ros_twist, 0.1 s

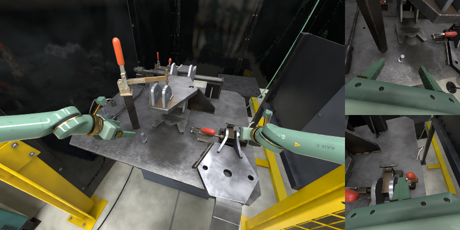R 664 -180 96, 71 9 -70, 14 -99 1, 0. L 470 327 162, 65 -24 -72, -35 -94 0, 91. Base. Head 17 41. Camera 174 25 565, 72 22 -66, 30 -95 0

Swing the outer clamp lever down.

right_twist: {linear: {x: 0.000, y: 0.000, z: 0.000}, angular: {x: 0.00, y: 0.00, z: 0.00}}
right_gripper: {position: 0.000}
left_twist: {linear: {x: 0.000, y: 0.000, z: 0.000}, angular: {x: 0.00, y: 0.00, z: 0.00}}
left_gripper: {position: 0.091}
cmd_vel: {linear: {x: 0.000, y: 0.000}, angular: {z: 0.00}}
head: {pan: 0.00, tilt: 0.00}
